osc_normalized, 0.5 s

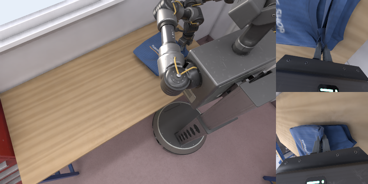R 617 -52 86, 0 58 -81, 29 -78 -55, 6. L 419 -96 87, 0 2 -100, 26 -96 -2, 7. Base. Camera -144 514 1021, 38 -16 -91, -43 -90 -2

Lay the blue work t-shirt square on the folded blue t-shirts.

[0.007, -0.076, -0.071, -0.001, 0.001, -0.014, 0.92, 0.008, -0.060, -0.065, -0.009, 0.000, 0.001, 0.92, 0.000, 0.000, 0.000]
